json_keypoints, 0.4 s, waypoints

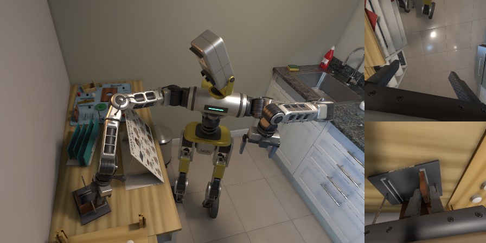R 539 -472 71, 20 -23 -95, 75 66 0, 20. L 363 174 344, 0 0 -100, 0 100 0, 110. Base. Camera 1045 -104 1047, -75 -5 -66, -13 99 8
{"right": {"points": [514.4, -443.9, 185.3, 523.6, -484.6, 71.0, 553.5, -458.6, 71.0]}, "left": {"points": [363.0, 173.8, 464.2, 363.1, 238.7, 344.2, 363.2, 108.7, 344.3]}, "base": [0.0, 0.0, 0.000]}

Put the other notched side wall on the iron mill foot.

{"right": {"points": [514.1, -443.8, 198.2, 523.7, -484.5, 84.0, 553.3, -458.7, 84.0]}, "left": {"points": [363.1, 174.0, 464.3, 363.2, 238.9, 344.3, 363.3, 108.9, 344.3]}}
